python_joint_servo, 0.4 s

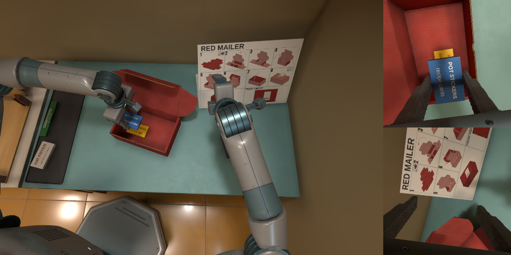R joints 109 47 -83 91 -89 70 -76, 760 -237 1092, 58 33 -74, -61 -43 -67, 115. L joints 115 20 -103 96 113 -84 -12, 587 51 939, -1 1 -100, -99 -12 1, 58. Torso joints 542. Base. Camera 395 -320 1759, 31 15 -94, 44 -90 0
right.servo_j([1.896, 0.816, -1.441, 1.585, -1.552, 1.226, -1.329])
right.gripper.move(0.115)
left.servo_j([2.001, 0.356, -1.800, 1.669, 1.968, -1.475, -0.210])
left.gripper.move(0.058)
torso.move(0.542)
base.move(0.000, 0.000, 0.000)

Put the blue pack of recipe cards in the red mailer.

right.servo_j([1.896, 0.814, -1.441, 1.585, -1.552, 1.227, -1.328])
left.servo_j([1.917, 0.153, -1.821, 1.519, 1.925, -1.402, -0.162])
left.gripper.move(0.054)
